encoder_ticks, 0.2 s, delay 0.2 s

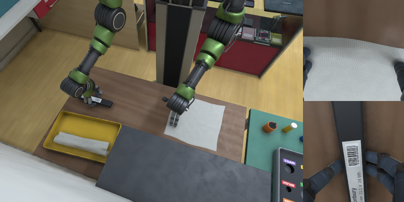R joints 20 9 59 -12 -105 -17, 384 -351 20, 0 0 -100, 100 -2 0, 31, tips 0 -24 144, 12 25 146, -12 25 146. L joints -20 0 69 11 -107 16, 331 111 15, 0 0 -100, -100 5 0, 126, tips 0 74 145, 12 -73 146, -12 -74 146. Torso joints 833. Base. Camera 763 120 902, -45 -16 -88, -29 96 -2
2270,2145,2719,1912,848,1849,31,0,-24,144,12,25,146,-12,25,146,1825,2045,2829,2171,831,2232,126,0,74,145,12,-73,146,-12,-74,146,833,0,0,2048

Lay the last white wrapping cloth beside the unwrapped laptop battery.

2270,2145,2721,1912,846,1849,17,0,-10,140,12,14,144,-12,12,142,1734,2066,2803,2232,855,2315,126,0,74,146,12,-71,147,-12,-72,147,833,0,0,2048
